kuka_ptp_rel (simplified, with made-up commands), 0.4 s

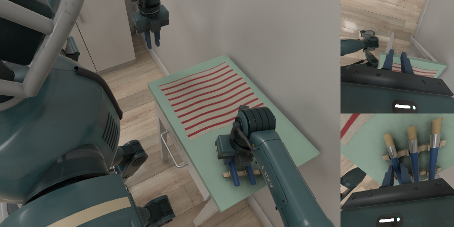R joints 88 47 -97 117 -96 83 5, 397 -172 139, 1 0 -100, 91 -41 1, 19. L joints 106 71 -101 121 -84 90 -42, 378 298 223, 1 0 -100, 100 -4 1, 21. Torso joints 265. Base. Camera 148 -279 705, 25 49 -84, 88 -47 -1

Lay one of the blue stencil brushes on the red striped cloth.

R: GRIP(10.0)
